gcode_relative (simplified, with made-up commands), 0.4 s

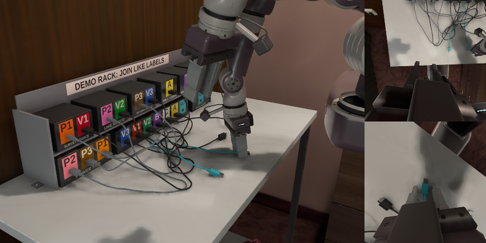R 386 -44 14, -13 -12 -98, -67 74 0, 35. L 348 293 294, 29 -7 -95, -21 -98 1, 30. Base. Camera 42 853 490, 48 -79 -38, -85 -52 1

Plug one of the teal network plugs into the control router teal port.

T1 G91 G1 X0.0 Y0.1 Z-0.1 A-0.1 B-0.1 C0.0 S5.5
